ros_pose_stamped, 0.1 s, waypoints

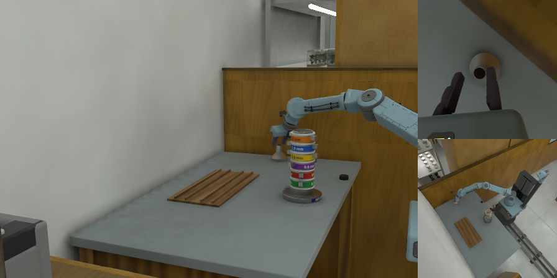R 717 -453 85, 41 -36 -84, -64 -77 1, 40. Base. Camera 182 1540 505, 40 -90 -19, -91 -40 -2
pose: {position: {x: 0.7165, y: -0.4532, z: 0.0852}, orientation: {x: 0.901, y: -0.327, z: 0.266, w: 0.100}}
gripper: {position: 0.0400}
base: {forward: 0.0000, left: 0.0000, turn_left: 0.000}

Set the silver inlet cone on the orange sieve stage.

pose: {position: {x: 0.7165, y: -0.4532, z: 0.0632}, orientation: {x: 0.901, y: -0.327, z: 0.266, w: 0.100}}
base: {forward: -0.0001, left: 0.0006, turn_left: 0.000}
